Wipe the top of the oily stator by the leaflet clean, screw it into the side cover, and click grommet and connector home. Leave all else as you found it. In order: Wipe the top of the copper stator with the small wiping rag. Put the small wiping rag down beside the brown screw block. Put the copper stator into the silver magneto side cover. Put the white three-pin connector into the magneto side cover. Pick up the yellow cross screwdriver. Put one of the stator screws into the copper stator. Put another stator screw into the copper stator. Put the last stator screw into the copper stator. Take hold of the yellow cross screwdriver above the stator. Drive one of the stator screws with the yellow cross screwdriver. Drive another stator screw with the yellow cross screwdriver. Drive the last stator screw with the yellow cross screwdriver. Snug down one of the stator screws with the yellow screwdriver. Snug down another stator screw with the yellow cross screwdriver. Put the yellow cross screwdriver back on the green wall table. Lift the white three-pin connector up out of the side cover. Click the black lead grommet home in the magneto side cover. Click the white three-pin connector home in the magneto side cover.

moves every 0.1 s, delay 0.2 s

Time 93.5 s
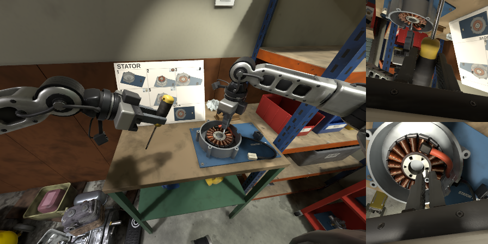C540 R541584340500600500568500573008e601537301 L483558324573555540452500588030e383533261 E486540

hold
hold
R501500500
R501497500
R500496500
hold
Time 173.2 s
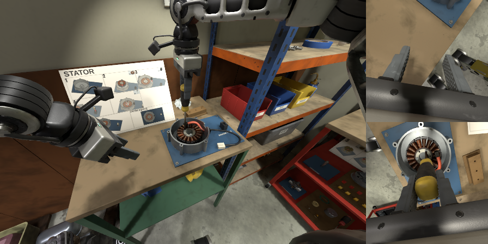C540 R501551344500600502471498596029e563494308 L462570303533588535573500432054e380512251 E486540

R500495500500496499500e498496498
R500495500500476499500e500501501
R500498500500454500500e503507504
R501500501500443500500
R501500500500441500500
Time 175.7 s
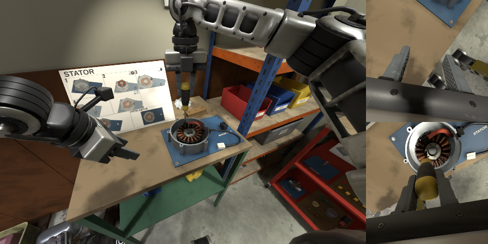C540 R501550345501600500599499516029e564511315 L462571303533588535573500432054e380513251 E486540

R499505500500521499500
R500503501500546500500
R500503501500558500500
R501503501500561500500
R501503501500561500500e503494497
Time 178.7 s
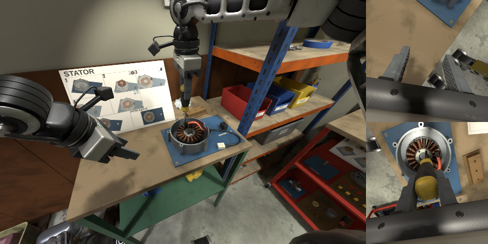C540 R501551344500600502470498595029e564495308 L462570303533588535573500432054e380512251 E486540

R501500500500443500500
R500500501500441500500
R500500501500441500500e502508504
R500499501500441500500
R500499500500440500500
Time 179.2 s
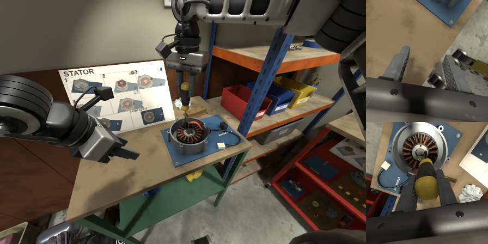C540 R501550344498600501408498538029e565499310 L462570303533588535573500432054e380512251 E486540

R500500500500440500500
R500501501500440500500
R500500501500441500500
R500500500500441500500e499505502
R499500500500440500500
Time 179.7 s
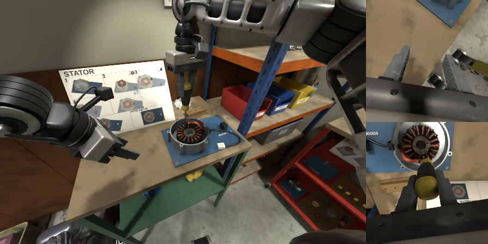C540 R501550345498600499424498436029e565504312 L462571303533588535573500432054e380513251 E486540

R499499500500440500500
R499500500500440500500
R499500500500441500500
R500500500500441500500
R500500500500440500500e497503502
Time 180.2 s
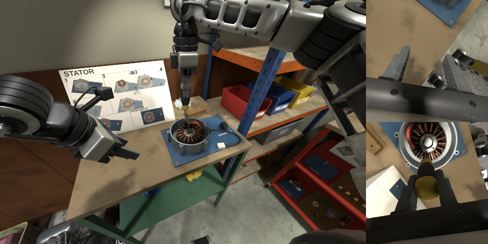C540 R501550345500600498522498402029e564507314 L462570303533588535573500432054e380512251 E486540

R500500500499440500500
R499500499500440500500
R499500499500441500500
R500499499500441500500
R500500499500444500500
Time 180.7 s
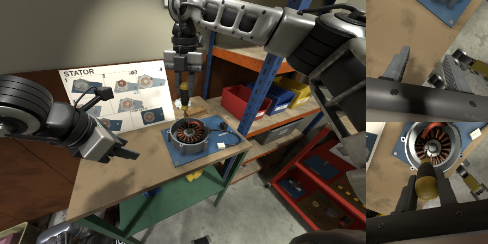C540 R500550345501600499597498474029e563510315 L462570303533588535573500432054e380512251 E486540

R500504500500464500500
R500507500500491500500
R500506500500522500500e501497499
R500503501500546500500
R500503501500558500500
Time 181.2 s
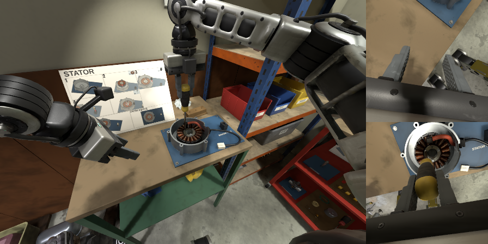C540 R500551344502600500595498532029e563513316 L462570303533588535573500432054e380512251 E486540

R500503501500560500500
R501503501500560500500
R501503501500561500500
R501503501500561500500e503493497
R500503501500561500500
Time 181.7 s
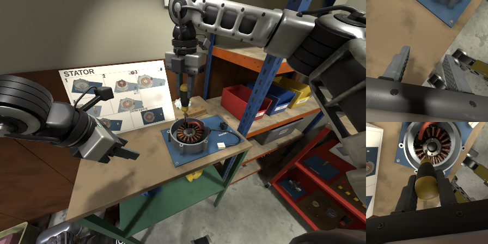C540 R500551345501600498576498435029e563511315 L462570303533588535573500432054e380512251 E486540

R501503501500561500500
R501503500500562500500
R501503500500561500500
R500503500500561499500
R500503500500561499500e502491496
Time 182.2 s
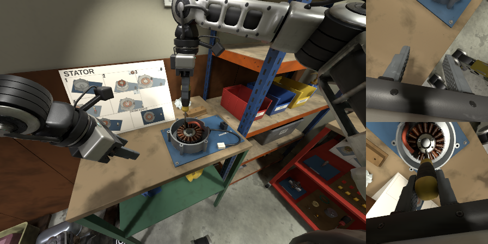C540 R501551345499600498477498403029e565508314 L462570303533588535573500432054e380512251 E486540

R500503500500561500500
R501503500500560500500
R500503500500560500500
R500503500500561499500e499489495
R500503500500561499500
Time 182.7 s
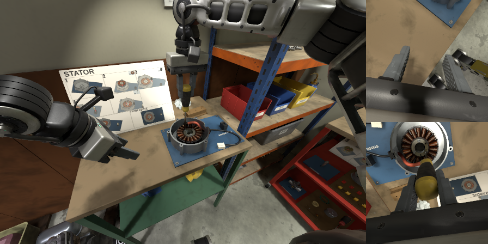C540 R501551345498600500403498475029e566504312 L462570303533588535573500432054e380513251 E486540

R500503500500561499500
R500503500500561499500
R500503500500561499500
R500503500500556499500
R500503500500536500500
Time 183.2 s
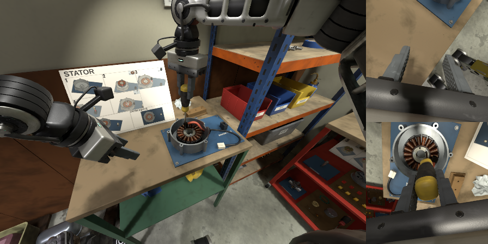C540 R501551344499600501434498575029e565499310 L462570303533588535573500432054e380513251 E486540

R500503500500515500500
hold
hold
R500499500
R500495500500496500500
R501495500500476500500e500499500
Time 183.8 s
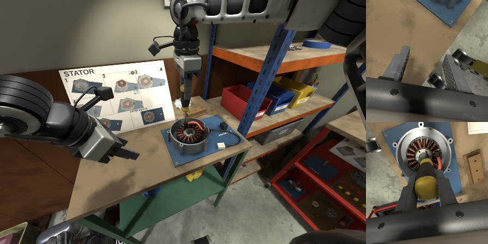C540 R501551344500600502471498596029e564496309 L462570303533588535573500432054e380512251 E486540

R501497500500454500500
R501499501500443500500
R500500501500441500500
R500500501500441500500
R500500501500441500500
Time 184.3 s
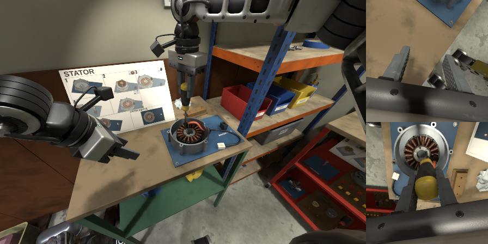C540 R501550344499600501425498566029e565498309 L462570303533588535573500432054e380512251 E486540

R500500501500440500500
R500500500500440500500e501507503
R500500500500440500500
R500499500500441501500
R500500501500441501500
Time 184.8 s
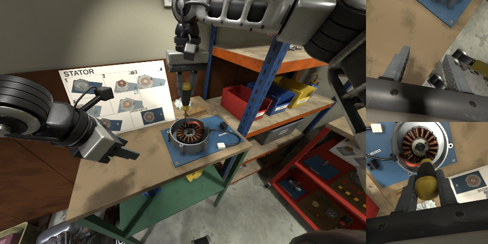C540 R501550345498600500407498464029e565503312 L462571303533588535573500432054e380513251 E486540

R500500501500440500500
R499500500500440500500e496504502
R498500500500441500500
R499500500500441500500
R500500500500440500500
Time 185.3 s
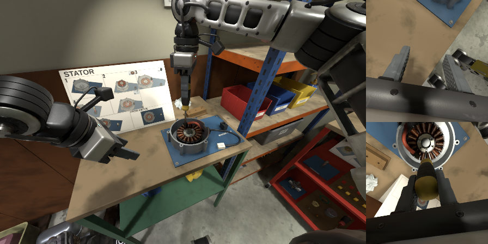C540 R501550345499600498489498401029e565507314 L462571303533588535573500432054e380513251 E486540

R500500500500440500500
R499500499500440500500
R499500499500440500500
R500500499500441500500e499502501
R500500499500441500500
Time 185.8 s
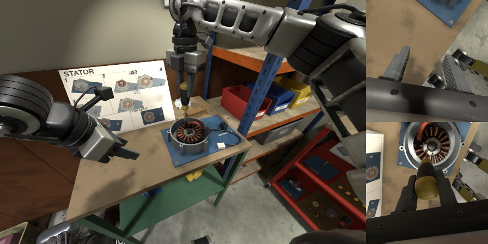C540 R500550345501600498583498444029e563511315 L462570303533588535573500432054e380512251 E486540

R500500499500444500500
R500504500500464500500
R500506500500491500500
R500505500500522500500
R500503501500546500500
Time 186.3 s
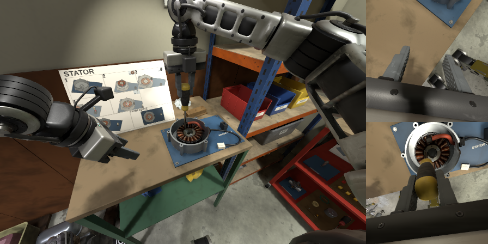C540 R500551344502600500593498536029e563513316 L462570303533588535573500432054e380512251 E486540

R500503501500558500500e501494498
R500503501500561500500
R500503501500561500500
R501503501500560500500
R501503501500560500500
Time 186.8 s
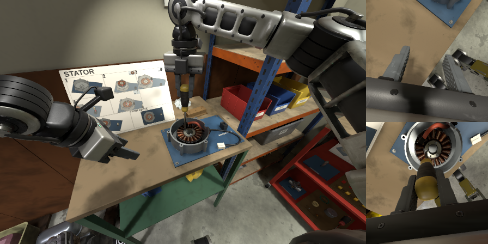C540 R500551345501600499593498462029e563511315 L462570303533588535573500432054e380513251 E486540

R501503501500561500500
R500503501500561500500e503493497
R500503500500561500500
R500503500500561500500
R501503500500561500500
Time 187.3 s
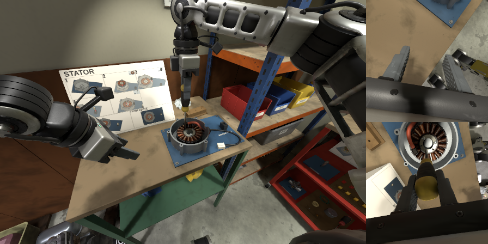C540 R501551345499600498510498400029e565509314 L462570303533588535573500432054e380513251 E486540

R501503500500561500500
R500503500500561500500e502491496
R500503500500560499500
R500503500500560499500
R500503500500561500500
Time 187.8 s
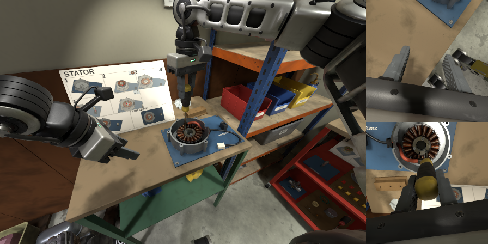C540 R501551345498600499416498446029e566505313 L462570303533588535573500432054e380513251 E486540

R500503500500561500500
R500503500500561499500
R499503500500561499500e496488495
R500503500500561499500
R500503500500557499500
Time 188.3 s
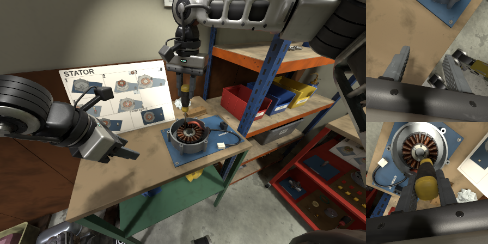C540 R501551344498600501413498549029e566501311 L462570303533588535573500432054e380512251 E486540

R500503500500536500500
R500503500500514500500
hold
hold
R500499501
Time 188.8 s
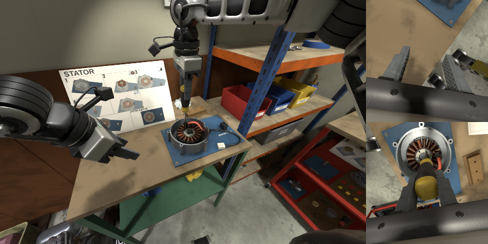C540 R501551344500600502470498595029e564497309 L462570303533588535573500432054e380513251 E486540

R500495501500497500500
R501495500500477500500
R501497500501454500500
R501500500500443500500
R500500501500441500500e502507503
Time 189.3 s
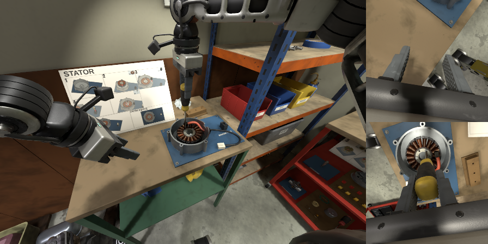C540 R501550344500600502458498591029e564497309 L462570303533588535573500432054e380512251 E486540

R500500501500441500500
R500499500500440500500
R500499500500440500500
R500500501500441500500
R500500501500441500500
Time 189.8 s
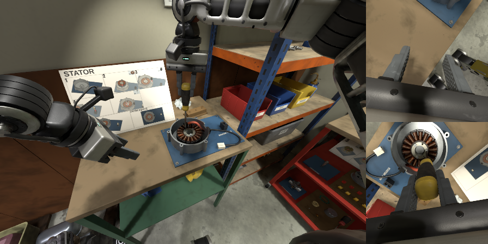C540 R501550344498600500400498506029e566502311 L462570303533588535573500432054e380512251 E486540

R500500501500440500500
R500500500500440500500e498505503
R499500500500441500500
R499500500500441501500
R499500500500440500500
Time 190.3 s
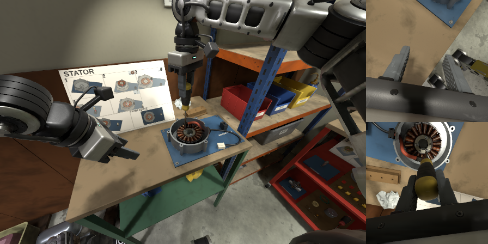C540 R501550345499600499448498415029e565507313 L462570303533588535573500432054e380512251 E486540

R500500500500440500500
R499499500500440500500
R499500500500440500500e497503501
R499500499500441500500
R500500499500441500500
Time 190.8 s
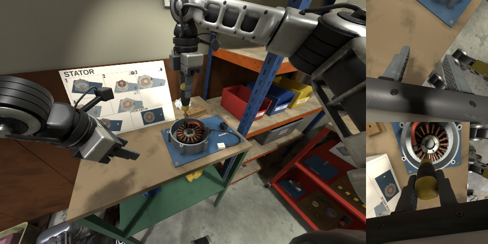C540 R501550345500600498552498415029e564510315 L462571303533588535573500432054e380513251 E486540

R500500499500440500500
R500500500500440500500
R500500500500444499500e499499500
R500504499500465499500e501494498
R500507499500491500500e503495498
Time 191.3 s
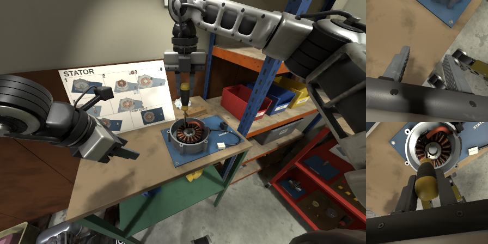C540 R500550345501600500600499507029e563513316 L462570303533588535573500432054e380512251 E486540

R500505501500522500500e500496499
R500502501500546500500e499496499
R500503501500558500500
R500503501500560500500
R501503501500561500500
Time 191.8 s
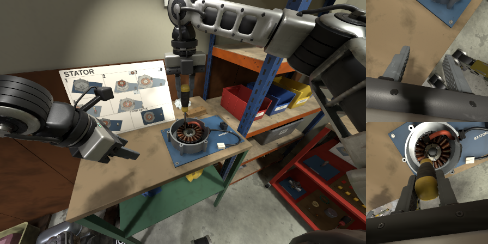C540 R500551345502600500600498505029e563510315 L462570303533588535573500432054e380513251 E486540

R501503501500561500500e503493497
R501503501500561500500
R500503501500560500500
R500503501500560499500
R500503500500561500500
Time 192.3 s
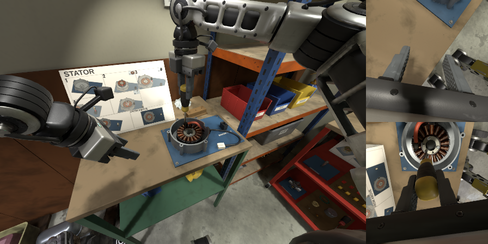C540 R501552345500600498551498414029e564507314 L462570303533588535573500432054e380512251 E486540

R501503500500561500500e503491496
R501503500500561500500
R500503500500561499500
R500503500500561499500
R500503500500560500500
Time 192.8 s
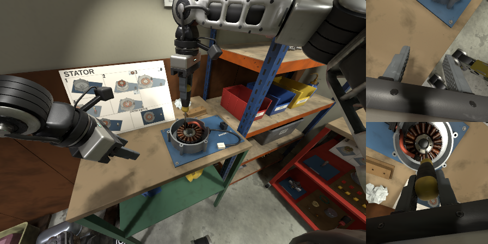C540 R501552345498600498447498415029e565503312 L462570303533588535573500432054e380513251 E486540

R500503500501560500500
R500503500500561499500
R500503500500561499500
R500503500500561500500
R500503500500561500500
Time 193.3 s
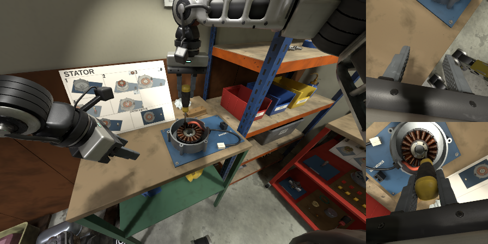C540 R501552345498600500400498508029e565499310 L462570303533588535573500432054e380513251 E486540

R499503500500561499500
R499503500500556499500
R500503500500536500500
R500502500500515500500
hold
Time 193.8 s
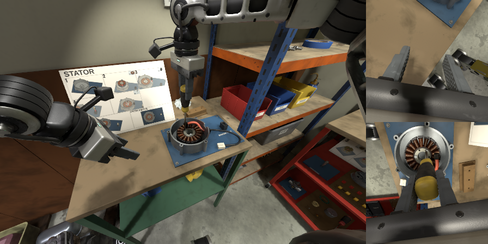C540 R501552344500600502459498591029e564495308 L462570303533588535573500432054e380513251 E486540

hold
R500501500500495500500
R501499500500489500500
R501493500500482500500
R501488499500474499500
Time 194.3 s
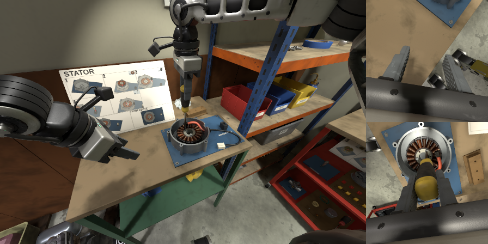C540 R501552344500600502468498595029e563494307 L462570303533588535573500432054e380512251 E486540

R502490498500462499500e501500500
R502496498500451499500
R502499498500445499500
R502500497500444498500
R502500497500445499500
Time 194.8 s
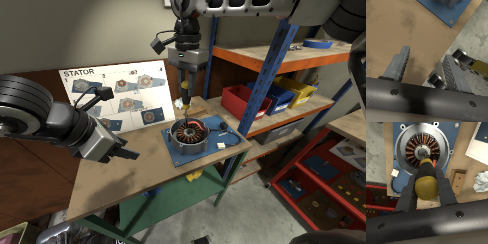C540 R501548343500600502421499562029e565495308 L462570303533588535573500432054e380512251 E486540

R502500497500445499500
R502500498499444499500e503506502
R502500498499444499500
R502499498499445499500
R503500497500445499500
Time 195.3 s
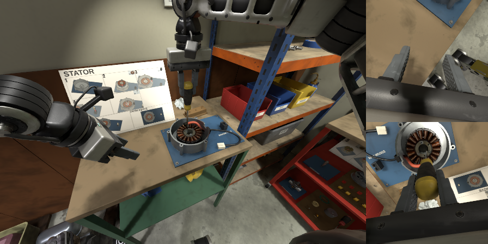C540 R502548342501600502406501465029e567500310 L462570303533588535573500432054e380512251 E486540

R502500497500444499500
R502500497499444499500
R502500498499445499500e502505502
R502500498499445499500
R502500497499444499500
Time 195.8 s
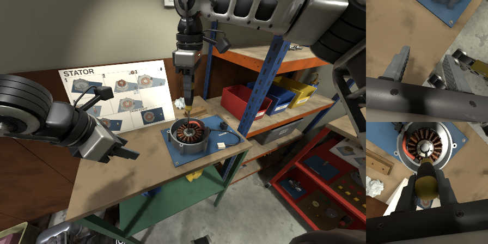C540 R504548341501600501481502402029e568504312 L462570303533588535573500432054e380512251 E486540

R503500497499444499500
R502500497499444499500
R502500497499445499500e502504501
R502500497498445499500
R502499498498445499500
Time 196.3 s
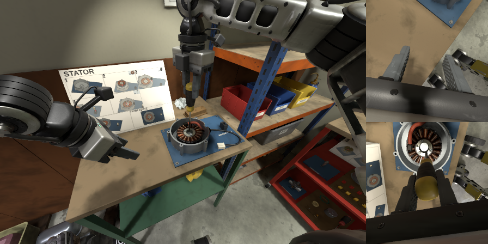C540 R505548339501600501573500432029e570508313 L462570303533588535573500432054e380512251 E486540

R502500498499446500500
R502500498499451500500e503500499
R502500498499464499500e502493497
R501499499499478500500
R500500500500490500500
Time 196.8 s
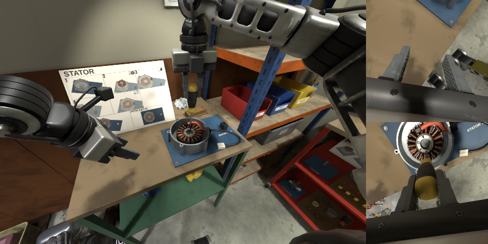C540 R506548338502600500597498522029e571510313 L462571303533588535573500432054e380512251 E486540

R500500500500497500500
hold
R500499500500500500500
R500500500
R500502499
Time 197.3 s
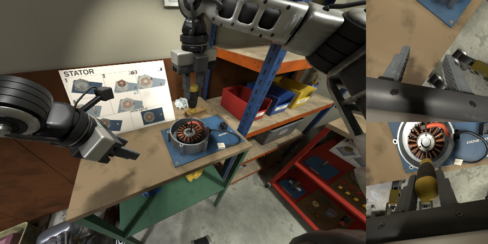C540 R506548338502600500591498542029e571509313 L462571303533588535573500432054e380513251 E486540

R500505499
R500507500
R500508500
R500506500
hold
R500503500
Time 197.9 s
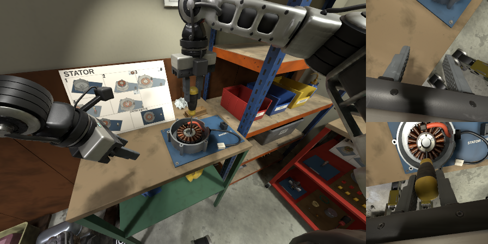C540 R506551338502600500591498542029e571510313 L462571303533588535573500432054e380513251 E486540

hold
R500503500500504501500
R500503500500524501500
R500503501500546500500e500494498
R499503501500557500500
R500503501500560500500
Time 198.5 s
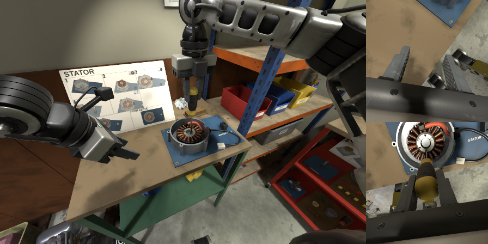C540 R506551338502600501596498529029e572510313 L462571303533588535573500432054e380513251 E486540

R500503501500560500500e501493497
R500503501500560501500
R500503500500560500500
R500503500500561500500
R501503500500561500500e502491495
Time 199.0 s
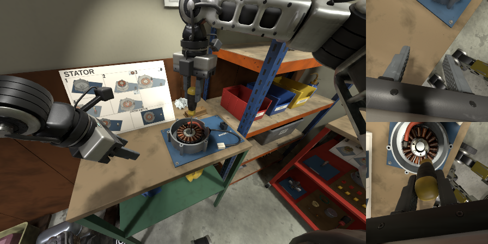C540 R506551338501600499572498431029e572506312 L462571303533588535573500432054e380513251 E486540

R501503500500560500500
R501502500500560500500
R500502500500560500500
R500502500500560500500e501489495
R500502499500560500500
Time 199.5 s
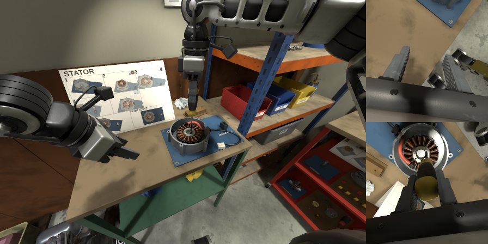C540 R507551338499600499471498404029e573502309 L462570303533588535573500432054e380512251 E486540

R500502499500560500500
R500502499500560500500
R500502499500560500500e497488493
R500502499500560500500
R499502499499560500500
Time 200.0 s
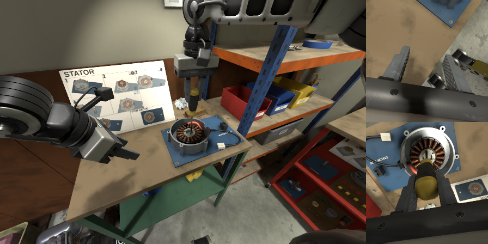C540 R507551338498600500402498482029e573497307 L462571303533588535573500432054e380513251 E486540

R499502500499559500500
R499502500499559500500e493486493
R499502499500556500500
R499502499500536500500
hold
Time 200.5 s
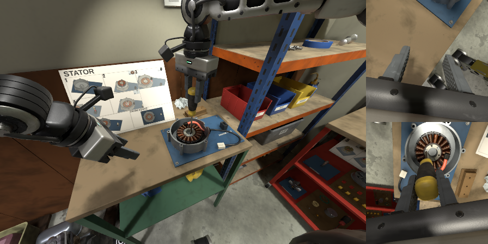C540 R507551338500600501438499578029e570490303 L462570303533588535573500432054e380512251 E486540

R500502500499502501500
hold
hold
R500498500
R500495500500496500500
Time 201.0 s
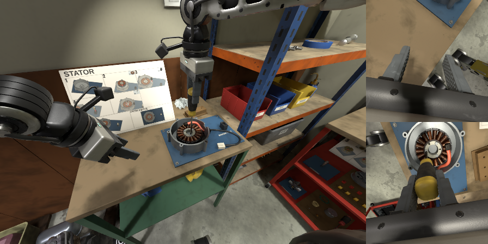C540 R506551337500600502466498594029e569488302 L462570303533588535573500432054e380513251 E486540

R500494500500475500500
R500497500500453500500
R500500501499443500500
R500500501500441500500e505511506
R500499500500441500500 L500500500
